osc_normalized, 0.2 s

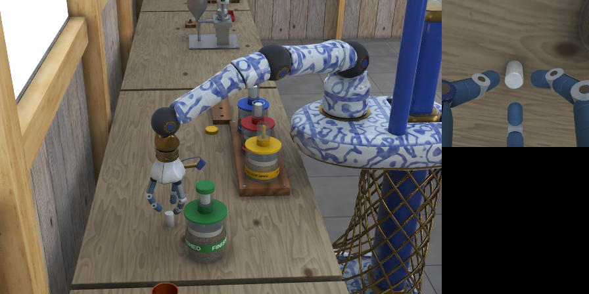R 601 330 847, 0 0 -100, 31 95 0, 39, tips 0 -27 146, 24 14 147, -24 14 147. Base. Camera 525 1693 1749, -4 -88 -47, -100 4 0

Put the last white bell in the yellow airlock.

[0.009, -0.006, -0.054, 0.000, 0.000, 0.000, 0.45, 0.000, 0.000, 0.000, 0.000, 0.000, 0.000, 0.000, 0.000, 0.000, 0.000, 0.000, 0.000]
